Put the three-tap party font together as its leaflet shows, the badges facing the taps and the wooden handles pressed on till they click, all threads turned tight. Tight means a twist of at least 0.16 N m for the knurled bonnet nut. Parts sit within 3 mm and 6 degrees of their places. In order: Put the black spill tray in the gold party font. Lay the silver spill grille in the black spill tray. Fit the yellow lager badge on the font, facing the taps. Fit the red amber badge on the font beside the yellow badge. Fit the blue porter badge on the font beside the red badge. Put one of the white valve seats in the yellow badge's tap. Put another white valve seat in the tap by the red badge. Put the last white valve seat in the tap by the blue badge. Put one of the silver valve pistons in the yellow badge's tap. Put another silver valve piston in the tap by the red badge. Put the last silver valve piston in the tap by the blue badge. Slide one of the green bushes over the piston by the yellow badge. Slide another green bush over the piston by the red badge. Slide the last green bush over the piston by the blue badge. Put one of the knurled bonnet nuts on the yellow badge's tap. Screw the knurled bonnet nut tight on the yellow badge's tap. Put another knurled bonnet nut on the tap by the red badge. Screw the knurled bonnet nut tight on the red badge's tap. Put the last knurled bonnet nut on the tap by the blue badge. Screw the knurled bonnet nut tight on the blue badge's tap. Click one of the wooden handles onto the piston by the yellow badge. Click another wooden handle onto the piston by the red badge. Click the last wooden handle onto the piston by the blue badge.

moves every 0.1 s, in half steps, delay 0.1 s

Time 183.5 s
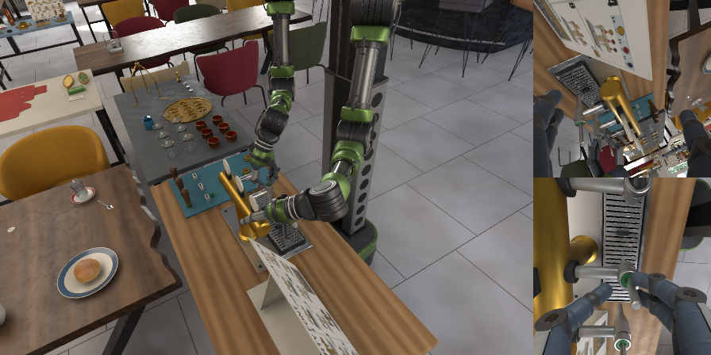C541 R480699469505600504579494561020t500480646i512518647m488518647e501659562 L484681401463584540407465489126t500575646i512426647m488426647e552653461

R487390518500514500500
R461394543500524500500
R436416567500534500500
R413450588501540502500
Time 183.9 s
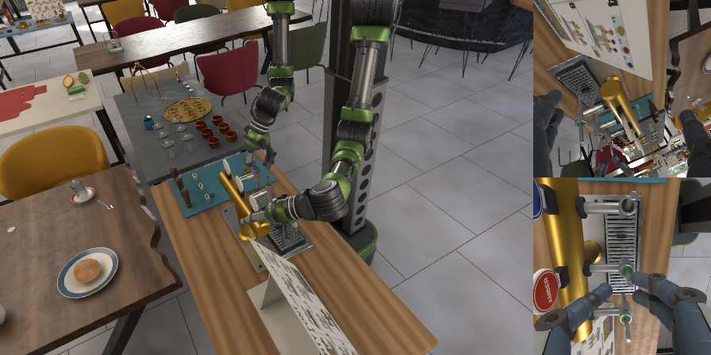C541 R477682472505600503584494554021t500480646i512518647m488519647e500658559 L484681401463584540407465489126t500575646i512426647m488426647e552653461

R401478599501544502500
R397504601501544502500
R396522599501544502500
R398540594502544504500
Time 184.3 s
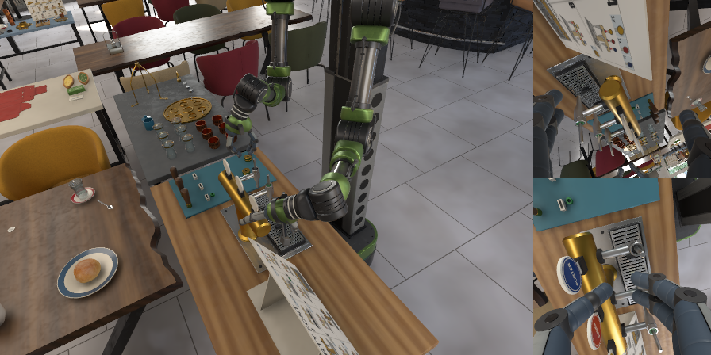C541 R460679488505600502595495531021t500480646i512518647m488519647e497660566 L484681402463584540407465489126t500575646i512426647m488426647e552653461

R400554589502544504500
R402568581502544504500
R406580574500544504500
R412592564500544504500
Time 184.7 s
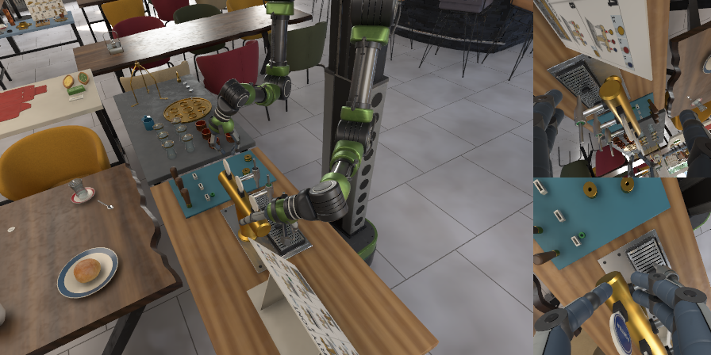C541 R443688502504600501600496506021t500480646i512518647m488519647e495662574 L484681401463584540407465489126t500575646i512426647m488426647e552653461

R419602556499544503500
R425612546499544503500
R432620538500544504500
R438626528500544504500
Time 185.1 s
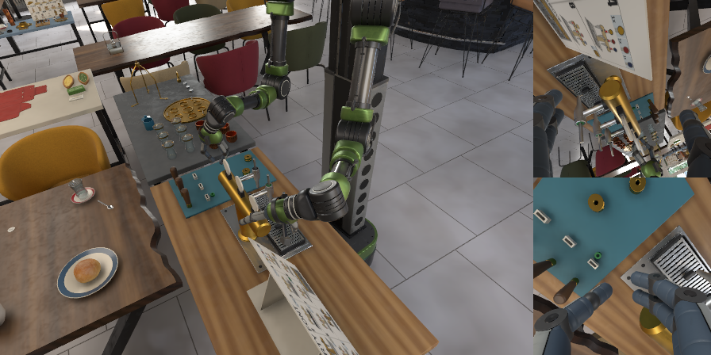C541 R431703510504600500599496483021t500480646i512518647m488519647e494662578 L484681402463584540407465489126t500575646i512426647m488426647e552653461

R445630520500544504500
R451634510499544503500
R459632503499540503500
R468614499499528503500
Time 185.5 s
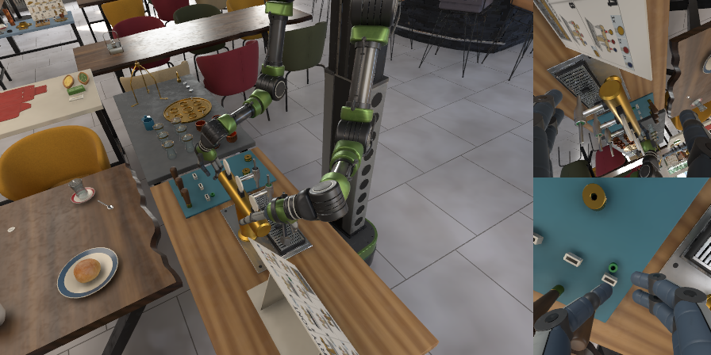C541 R420728513502600500590498456021t500480646i512518647m488519647e489661574 L484681402463584540407465489126t500575646i512426647m488426647e552653461

R478588498499516503500
R488552499
R496524500
hold
